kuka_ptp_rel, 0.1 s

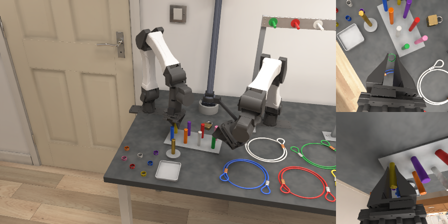R joints 42 -3 124 52 98 53, 237 -126 42, 17 -3 -98, 21 98 1, 16. L joints 20 34 71 80 58 66, 381 52 123, -25 -48 -84, -76 64 -14, 19. Camera 1351 49 797, -84 -16 -52, -19 98 0

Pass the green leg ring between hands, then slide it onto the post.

R: PTP_REL {A1 1.08, A2 0.92, A3 -0.91, A4 0.29, A5 0.23, A6 2.22}
R: GRIP(5.6)
L: PTP_REL {A1 -0.11, A2 0.02, A3 0.32, A4 0.55, A5 0.19, A6 1.20}
L: GRIP(15.0)
